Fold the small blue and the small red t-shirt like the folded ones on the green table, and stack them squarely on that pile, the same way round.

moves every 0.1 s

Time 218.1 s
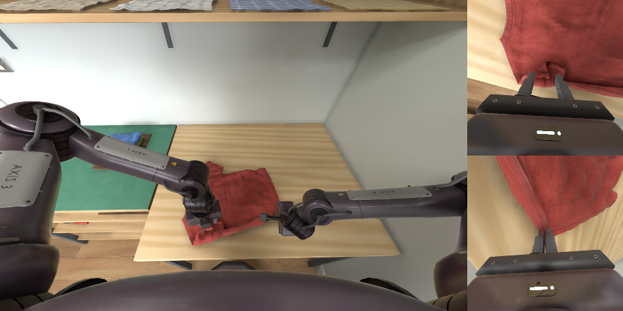C550 R547665307500590543499457590003e616563278 L476656296500600500595500530043e413548302 E500550

L500501497500485500500
L499501497500485500500
L499501497500485500500
L500501497500485500500
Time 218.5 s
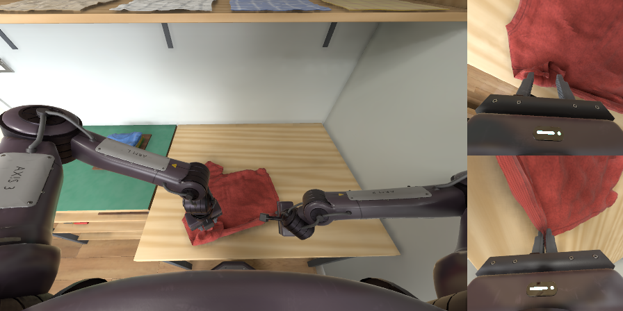C550 R546665307500590543499457590003e616564278 L476657295500600500586500552046e413550302 E500550

L500502498500486500500
L499502498500486500500
L499502498500485500500
L500502498500486500500
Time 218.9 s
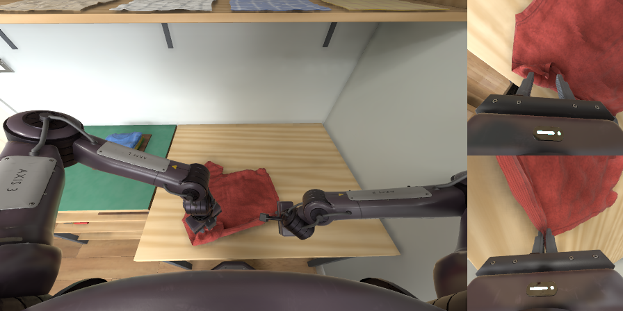C550 R546665307500590543499457590003e616564278 L476658294500600500572500570046e412552302 E500550

L500502498501487500500
L499502498501487500503
L499503498500487500500
L499504498500487500500e502503500
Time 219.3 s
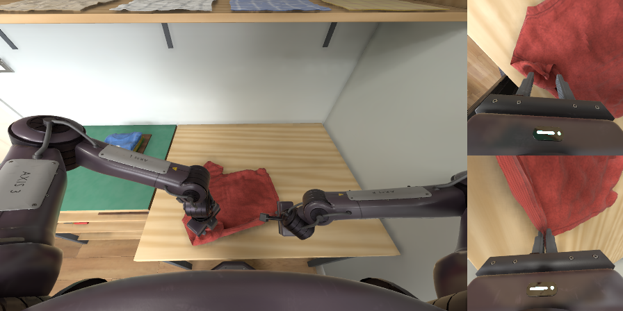C550 R546665307500590543499457590003e616564278 L476659294500600500556500583046e412555302 E500550

L500507499500488500500
L500511499500489500500
L499517498500490500500
L499520499500491500500
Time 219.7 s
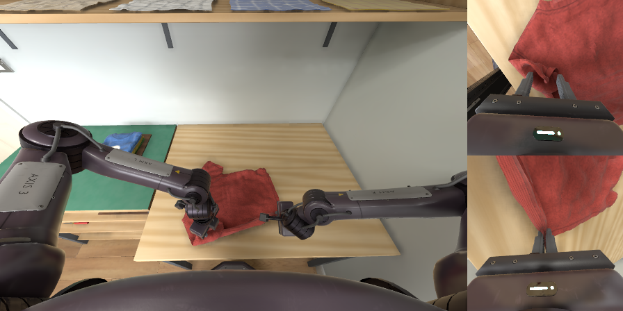C550 R546665307500590543499457590003e616564278 L476664294500600500541500591049e412558302 E500550

L499514499
hold
hold
hold
L500499499
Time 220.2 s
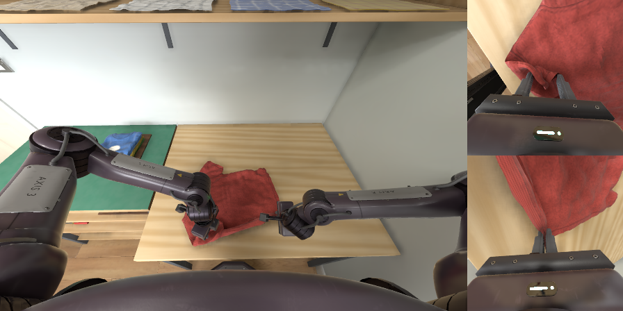C550 R546665307500590543499457590003e616564278 L476668293500600500537500593049e413561302 E500550

hold
L500499500
hold
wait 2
L500500499500499500490
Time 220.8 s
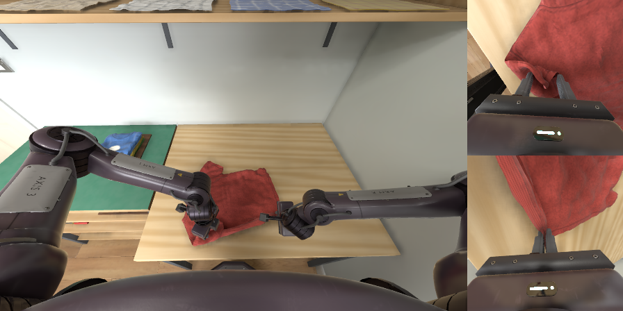C550 R547665307500590543499457590003e616564278 L476668294500600500537500593049e413561302 E500550

L500500499500499500490
L500499499500500500490
L499499499
hold
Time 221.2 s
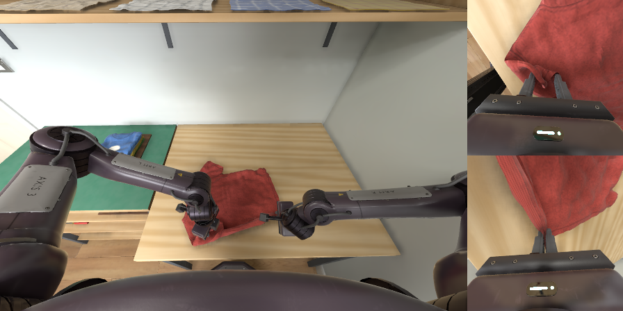C550 R546665307500590543499457590003e616564278 L476668294499600500537500593039e413561302 E500550

hold
L500500499500500499490
L500500499500500499490
L499500499500500500504
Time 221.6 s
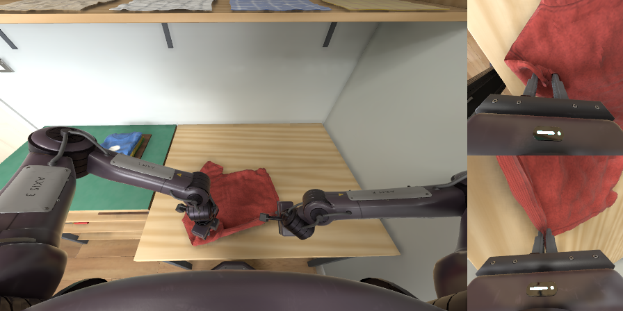C550 R546665307500590543499457590003e616564278 L476668294500600500537500593029e412561301 E500550

L498500500501500500494
hold
L499499499500500500500
hold
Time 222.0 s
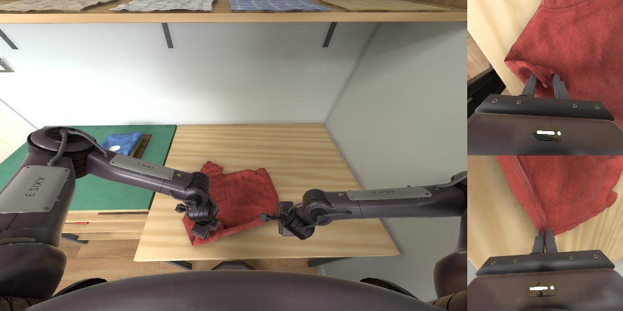C550 R547665307500590543499457590003e616564278 L476668294500600500537500593029e412561301 E500550

hold
hold
L499500499500500500490
L499500499500500500490
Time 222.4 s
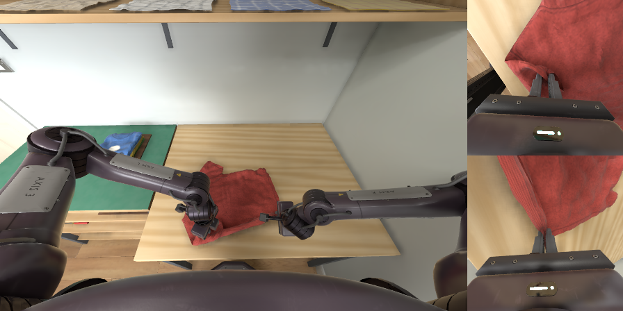C550 R546665307500590543499457590003e616564278 L475668294500600500537500593013e412561301 E500550

L499500499500500500494
L499500500500500500494
hold
L498500499
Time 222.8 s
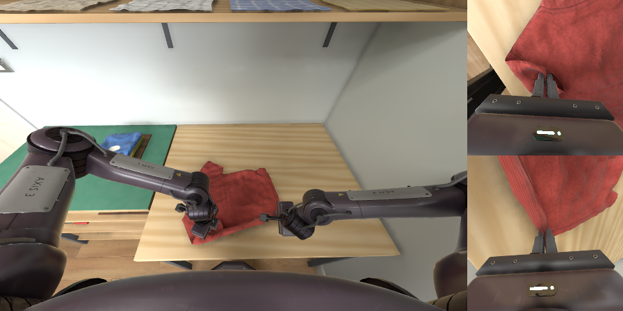C550 R546665307500590543499457590003e616564278 L475668294500600500537500593005e412561301 E500550

hold
hold
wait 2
R500499499497500500500 L499496500499500500500
R499499499495499500500 L499492501499499500500
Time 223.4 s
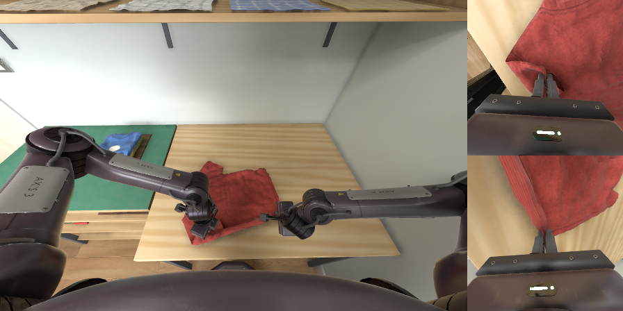C550 R546665307500591541499459591003e616563279 L475668294500600499537501593005e411560301 E500550

R499499500494499500500 L499490503498498501500
R500499500494500500500 L499490503497499501500
R500498500493500499500 L499489504497499501500
R500498500493499499500 L499488505497498500500
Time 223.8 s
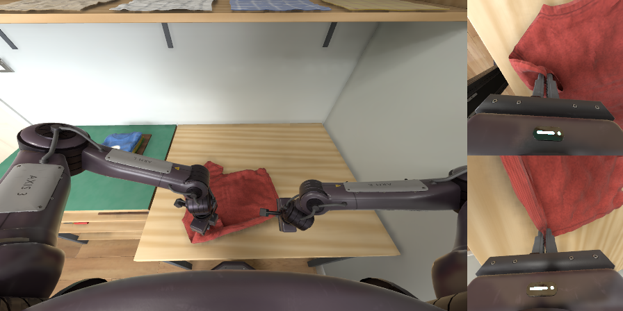C550 R546664308500595532498468595003e614563281 L475663296499600496535505594005e411558301 E500550

R500498500492499499500 L498488507497498500500
R499498500491499499500 L498488508497498501500
R499498500491499499500 L498487510497498501500e503488502
R500498501491499499500 L498487511496498501500e503489502
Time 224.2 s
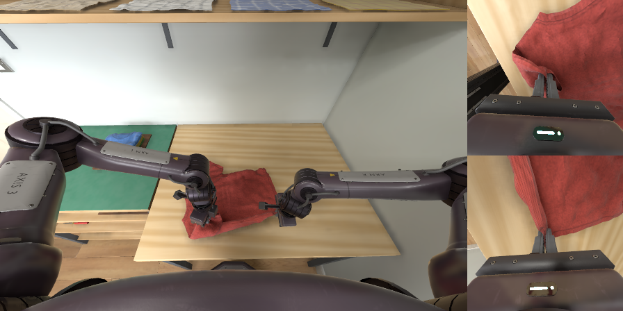C550 R546664308501598522497479598003e612561284 L474659299498600491532509594005e411554301 E500550

R500498501490499499500 L498488513496498501500
R499499501490499500500 L497489515496497501500
R499499501490499500500 L497489517496497501500
R500499501489499499500 L497491518496498501500
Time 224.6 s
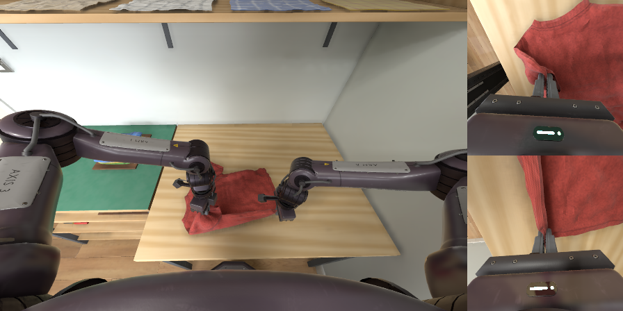C550 R546663309501600505495495600003e609561287 L473653307497599484528516595005e412551301 E500550

R500499502489499499500 L496493518496498501500
R499500502489499499500 L496495519496498501500
R499500502489498499500 L496498519496497501500
R499500501489498499500 L497500519496497500500
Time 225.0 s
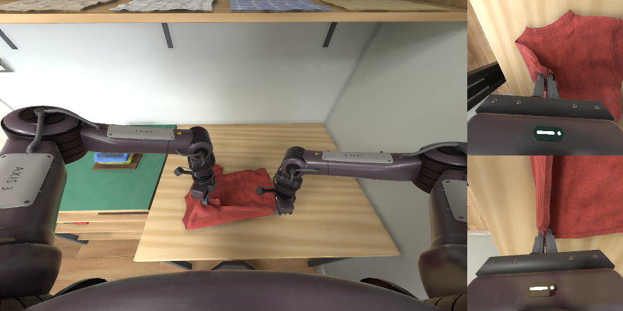C550 R546664310503599488493513599003e604561292 L472651315497597478524523594005e414550303 E500550

R500501501489499499500e485499512 L497502518496498501500e517496507
R500501501489499499500e481496514 L497503518496498501500e520492507
R500501502490499499500e479493515 L497504517496497501500e519497507
R499501501490499499500e478493514 L496507515496497501500
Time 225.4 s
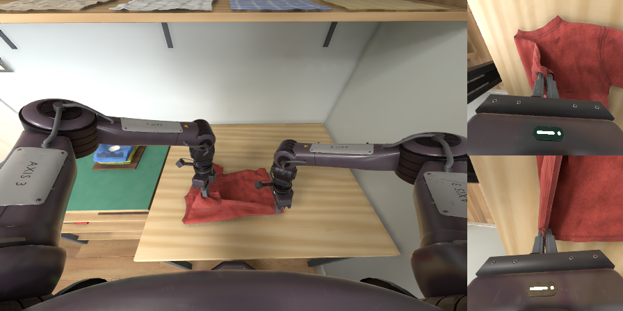C550 R546664311504596471491529595003e596559297 L470652324497596471520529594005e421548305 E500550

R499501501490499499500e477494513 L497509513496498501500
R500501501491499499500 L497509512497498501500
R500501501491499499500 L498509510497498501500
R501502499491499499500 L498510508497498501500
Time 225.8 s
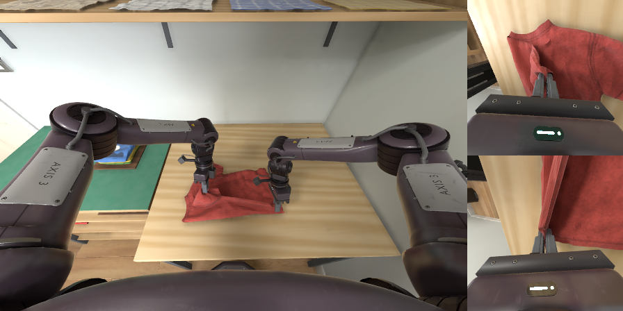C550 R546665312506590458491543590003e588558302 L470657329497594465516535592005e429552307 E500550

R500502499492499500500e478502509 L498511507497498501500
R500501499493499500500 L498510506497498501500
R500500500493499499500 L499509504497499500500
R500501499493499499500e476504507 L499509502498499500500
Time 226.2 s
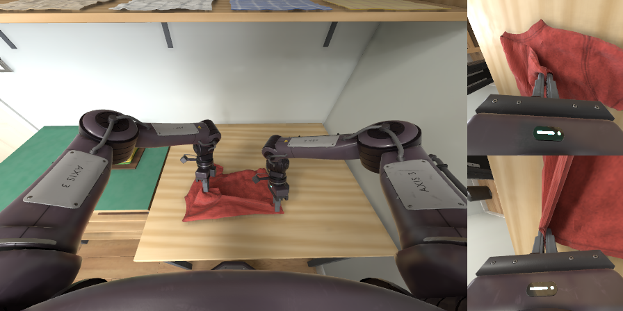C550 R546666312507585447490553584003e580560305 L469662333497592460514540591005e436556308 E500550

R500501499494499499500 L499508501499499501500
R500500499496499499500e481501504 L498506501499499501500
R500499498498500500500 L499503500
hold
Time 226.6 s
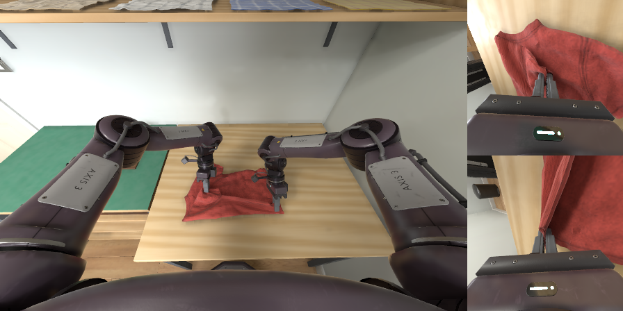C550 R546666312508581442489558580003e574560306 L469665334497591458512542590005e440559308 E500550

L499499498500500500500
hold
hold
L501496497
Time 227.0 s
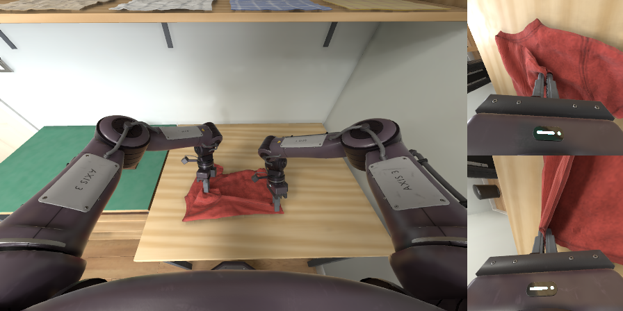C550 R546666312508581442489558580003e574560306 L469665334497591458512542590005e439559308 E500550

L503491495501500500500
L504488494503500500500
L505486492
L506484491502500500500
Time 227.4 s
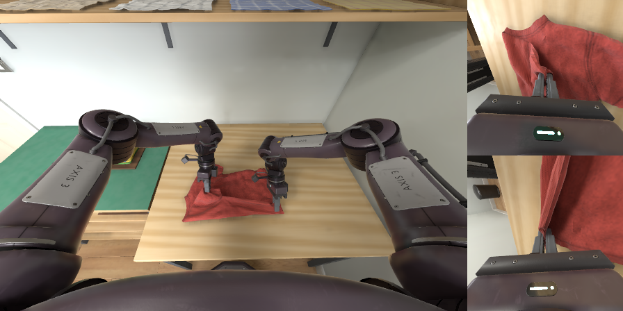C550 R546666312508581442489558580003e574560306 L471659331497592461512539591005e435556308 E500550

L507484490503500500500
L507483489503500500500
L507482488504500499500
L508481486505500499500e488483497
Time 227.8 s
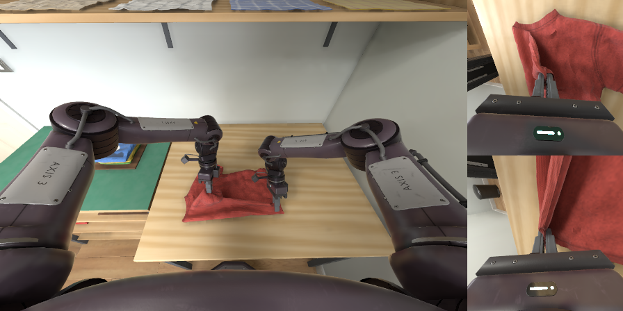C550 R546666312508581442489558580003e574560306 L474652327498594467512533593005e428551307 E500550

L508480485506500500500e491479497
L508480483506500500500e488482496
L509480482507500499500e486485495
L508481481507500499500
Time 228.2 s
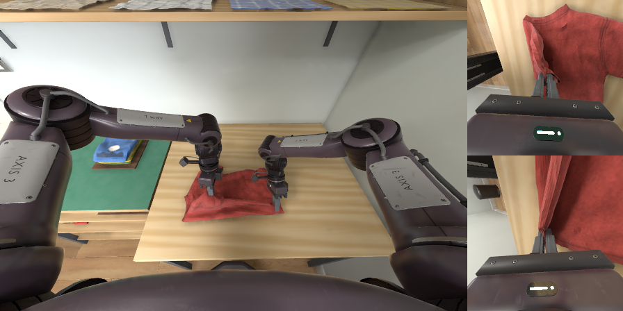C550 R546666312508581442489558580003e574560306 L478643320498597477513523596005e422542305 E500550

L508483480507500499500
L507488479507500499500
L507492480507500499500
L506496479507500500500
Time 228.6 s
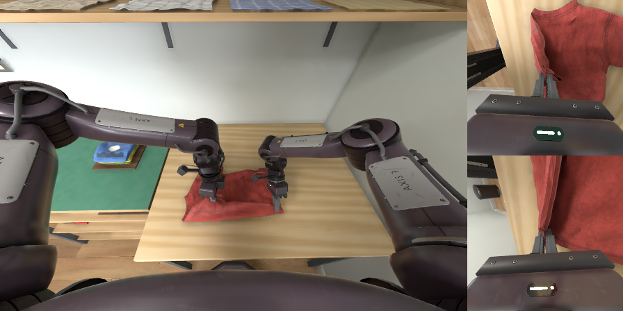C550 R546666312508581442489558580003e574560307 L481639312499599486513513598005e417539303 E500550

L505498479506500500500
L505499480504500499500
L504499480504500499500
L503499482504500500500
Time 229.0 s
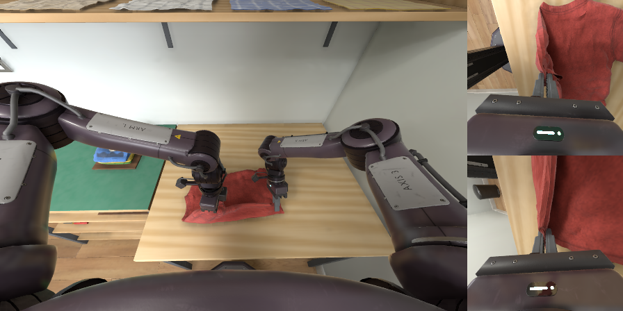C550 R546666312508581442489558580003e574560307 L483638304500600495513505599005e417539302 E500550

L503499484504500500500
L503499486503500500500
L502500488502500500500
L501500492
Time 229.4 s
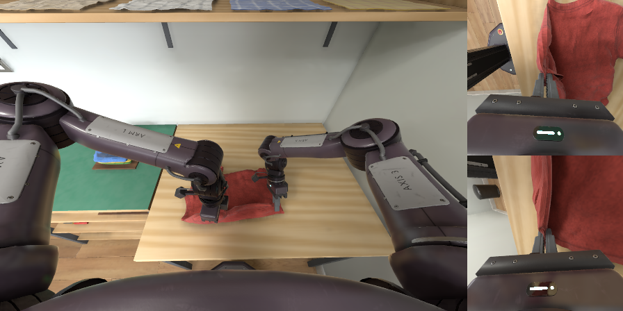C550 R546666312508581442489558580003e574560307 L485638298500600500513500599005e418540303 E500550

hold
hold
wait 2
L500499499501500500500
hold
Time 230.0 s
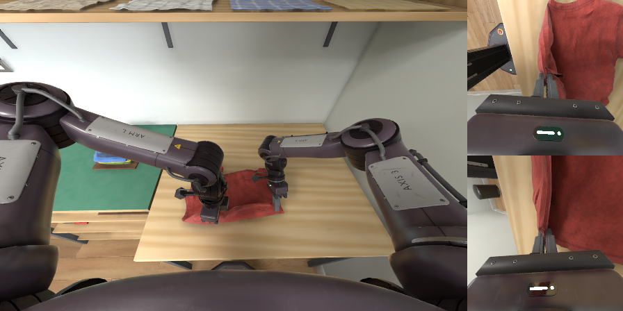C550 R546666312508581442489558580003e574560307 L485638298500600500513500599005e418540303 E500550

hold
L500501495502500500500
L500503490504500500500e506499502
L501505485506500501500
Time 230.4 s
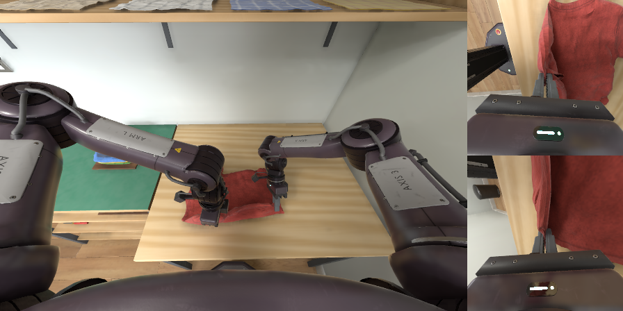C550 R546666312508581442489558580003e574560307 L485639296500600503513497599005e419540303 E500550

L502505483507500501500
L501506481507500501500
L501507480508500501500
L501507480508500501500e531497506
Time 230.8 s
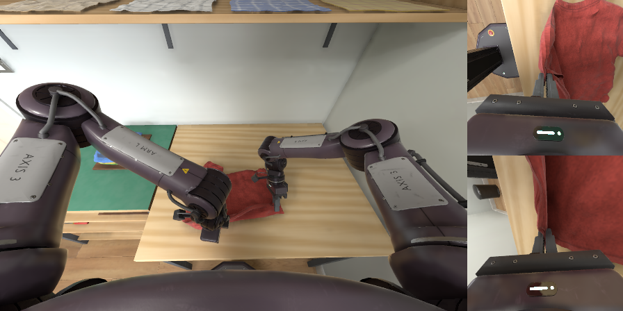C550 R546667312508581442489558580003e574560307 L485642289498599513513488598005e428542306 E500550

L502505482507500501500e536490504
L501504485506500501500e533491502
L500503488505500501500e526495501
L500502492e515498500
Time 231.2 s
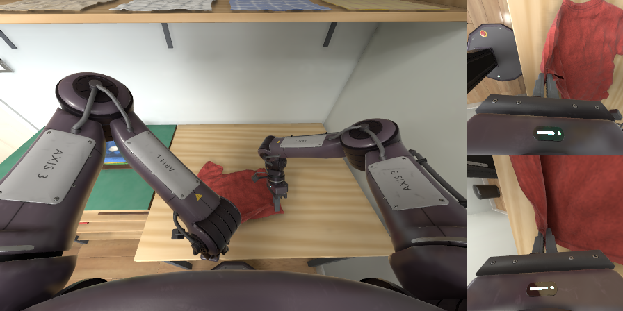C550 R546666312508581442489558580003e573560307 L486644282497597524513477596005e443538308 E500550

hold
hold
hold
hold
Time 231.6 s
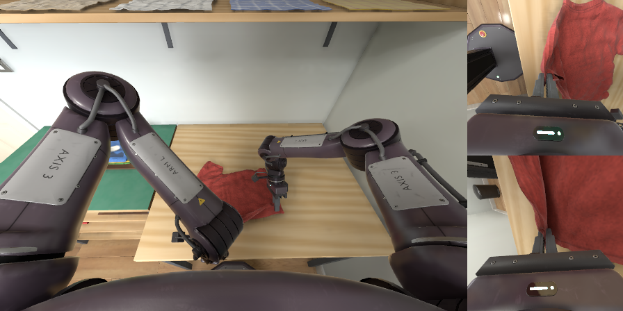C550 R546666312508581442489558580003e574560307 L486644281496597524513477596005e445538308 E500550

hold
L499504502499500500500
L498509505497500499500
L497512507496500499500
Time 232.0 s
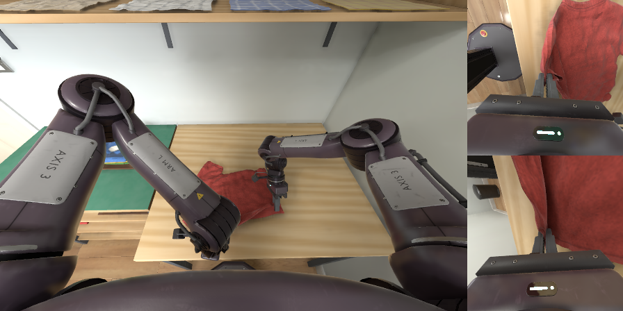C550 R546666312508581442489558581003e574560307 L486647283497598521513480597005e442539308 E500550

L497512507495500499500
L498510509495500499500
L498507510495500499500
L498504512494500499500
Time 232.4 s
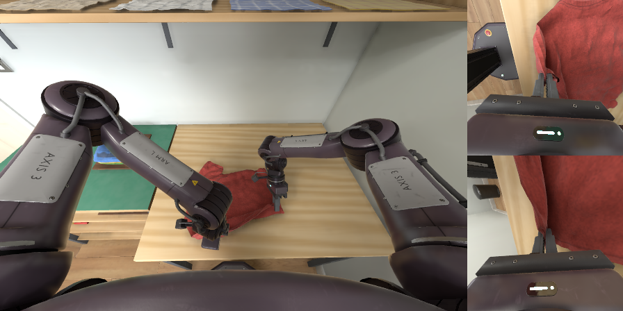C550 R546666312508581442489558580003e574560307 L485651287498599513513487598005e433541307 E500550

L498501514493500499500
L498500516492500499500
L498499517492500500500
L498499518492500500500e490496497
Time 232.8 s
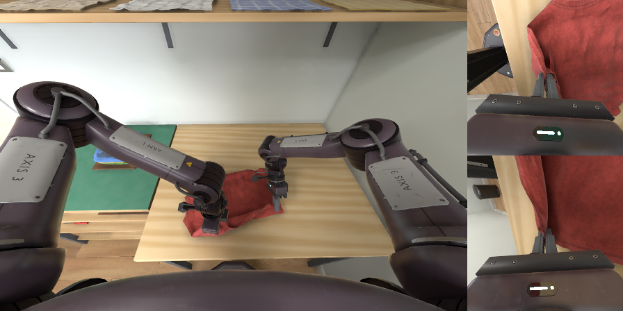C550 R546666312508581442489558580003e574560307 L484652294499600502513498599005e425541306 E500550

L498500520492500499500e493497497
L498500521492500500500
L498501520491500500500
L498502521491500500500
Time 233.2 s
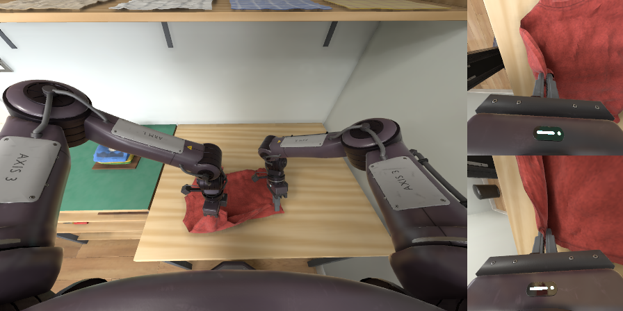C550 R546666312508581442489558581003e574560307 L483652305500599487513513598005e423540305 E500550

L497503522491500501500
L497503521492500501500
L498504520492500501500
L498505518492500501500
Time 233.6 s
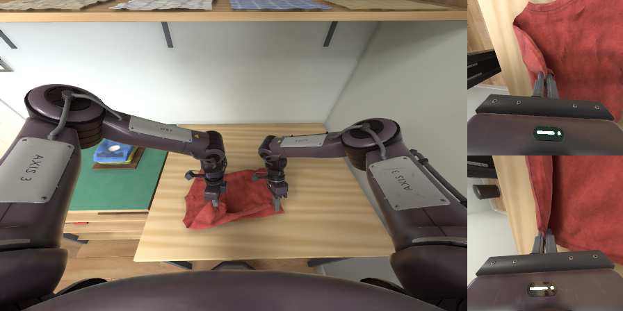C550 R546666312508581442489558580003e574560306 L482653313498597476513524596005e427542306 E500550

L498505516492500501500
L498506515493500501500
L498507513493500501500
L498507512494500500500
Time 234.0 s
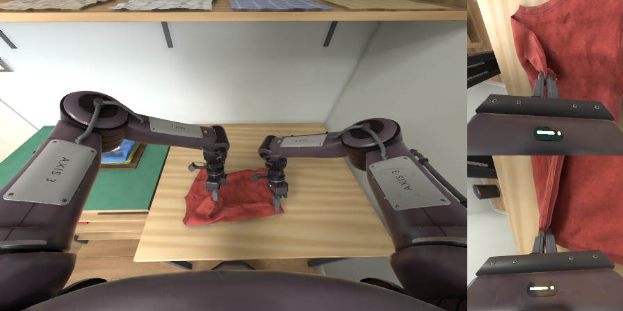C550 R546666312508581442489558580003e574560306 L481657321497593463512537592005e435546308 E500550

L498508510495500500500e518516502
L498509507496500501500e517518501
L498510506e514515501
L499511505e512511500
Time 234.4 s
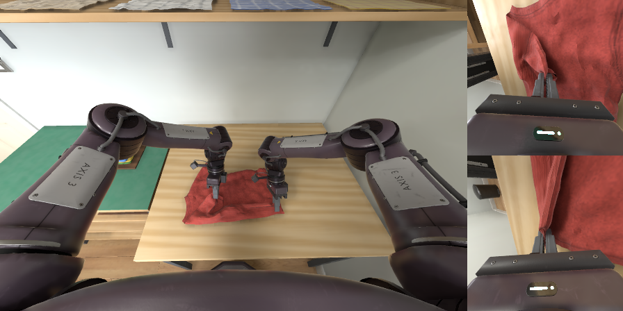C550 R546666312508581442489558580003e574560306 L480661325497591458512542590005e440553308 E500550

L499509505
L499506501500500500500
hold
hold
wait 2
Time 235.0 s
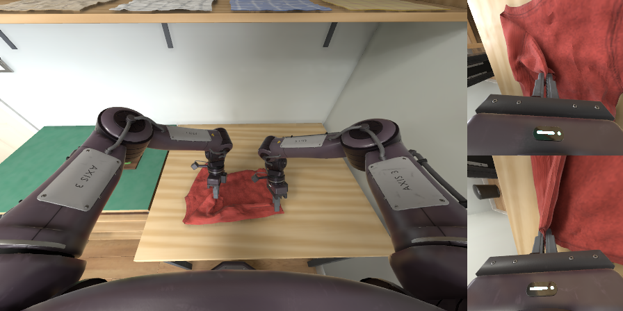C550 R546666312508581442489558580003e574560306 L480664326497591458512542590005e443555308 E500550

L498501502
R499499499 L496502505
L496502505
R500498499500500500510 L496502505500500500505
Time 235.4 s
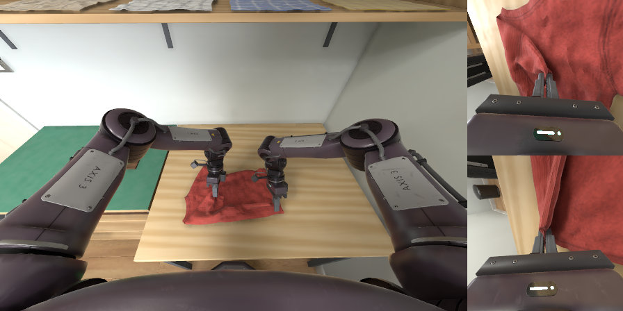C550 R546666312508581442489558580003e574560306 L479665328497591458512542590005e444556308 E500550

R500498500500500500506 L496501504
R499498502500500500512 L497499503500500500512
R499498502 L498499503
R500498501500500500520 L498499502500500500508
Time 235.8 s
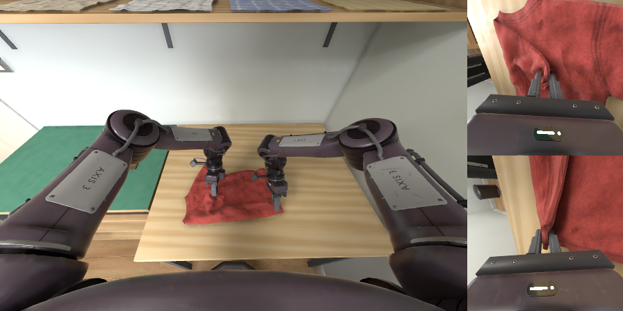C550 R546666313508581442489558580021e573560307 L478665331497591458512542590023e445556308 E500550

R500498501 L498499502
R499498502500500500508 L497499503500500500508
R499498502 L497499502
R499498502 L497499502
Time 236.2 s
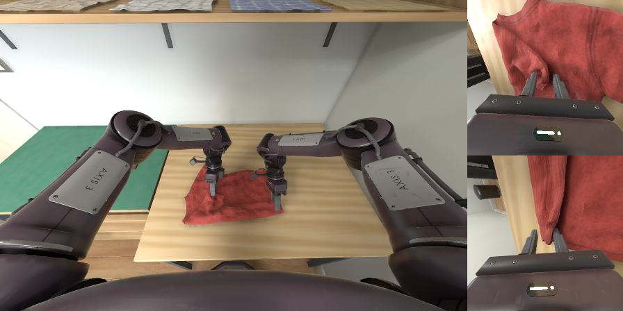C550 R546665315508581442489559580031e572560307 L477665332496591458512542590033e447557308 E500550

R499499505 L497499504
R499499509e481500504 L497499506
R498499511e478501504 L497499508
R498498512e479504503 L497498508500500500503
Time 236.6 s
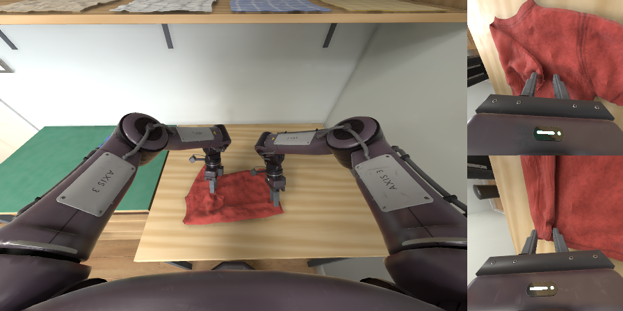C550 R545666319508581442489559580031e566560308 L476665336497591458512542590033e449558308 E500550

R498499511e480507502 L497498507
R498499511500500500503 L497499507501500500504
R498499510 L497499506
R498497511501500500500 L497497507
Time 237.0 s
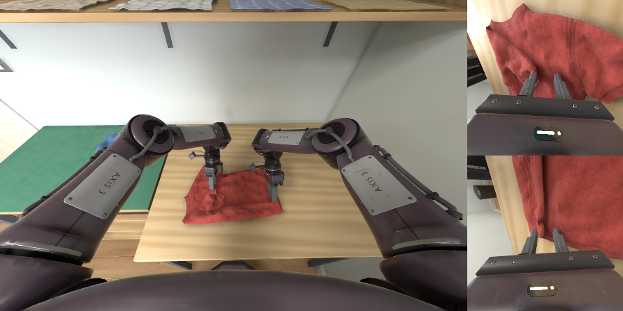C550 R545665325508581442489559580031e559561308 L475664340496591458512542590037e453559307 E500550

R498492512505500500500 L496492509504500499500
R498487514510500501500 L496486511508500499500
R498484515512500502500 L495483512510499499500
R498483515512500502500 L496483512510500499500
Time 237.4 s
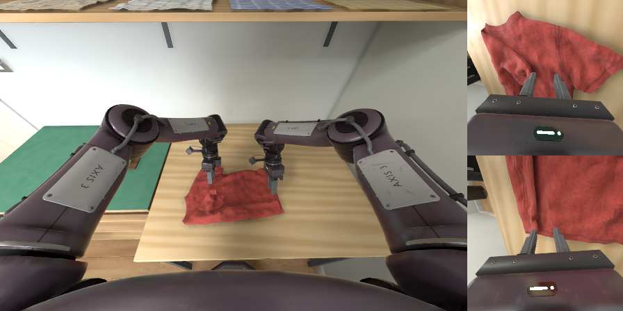C550 R543659333506589454488546588034e565555308 L474659346498595469512531594037e446553308 E500550

R498483516512500501500 L495483513510500499500
R498484516512500501500 L496485512509500500500
R498490509507500501500 L498490507506500500500
hold
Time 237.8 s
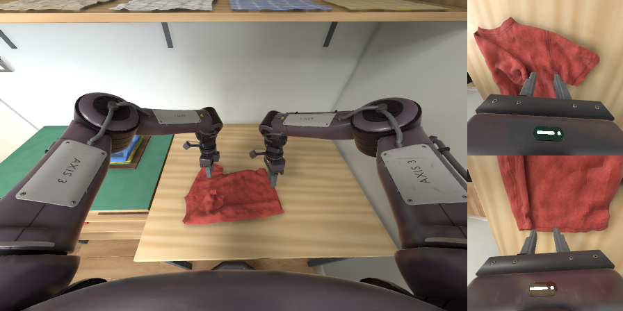C550 R543654338505594466487534593034e573549307 L473653351498598480513520597037e439547308 E500550

hold
hold
hold
hold
R500498497 L499499497
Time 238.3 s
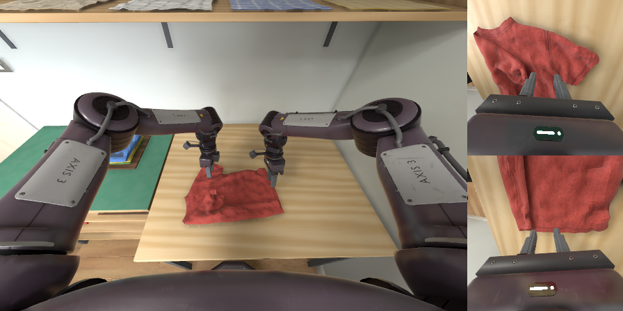C550 R543654338505594466487534593034e573549307 L473654350498598480513520597037e439547308 E500550

hold
hold
L499500498
hold
B501500500
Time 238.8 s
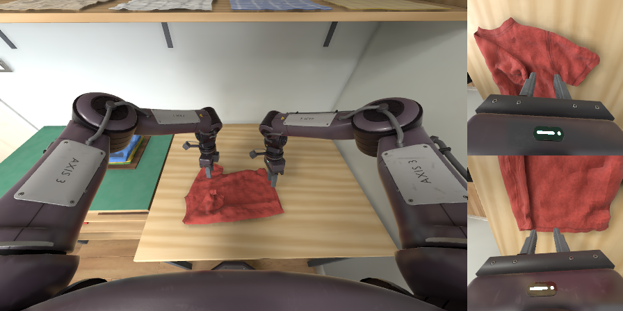C550 R543654338505594466487534593034e573549307 L472654350498598480513520597037e438547308 E500550

B506500500
B516500500
B525500500
R500502502500500500500 B527500500
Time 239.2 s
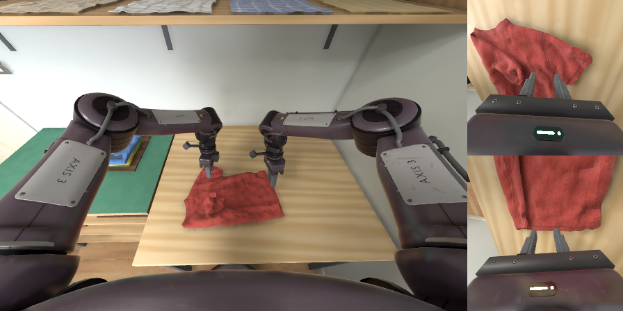C550 R543654339505594466487534593034e573549309 L472653351498598480513520597037e439548310 E500550

B523500500
B514500500
hold
hold
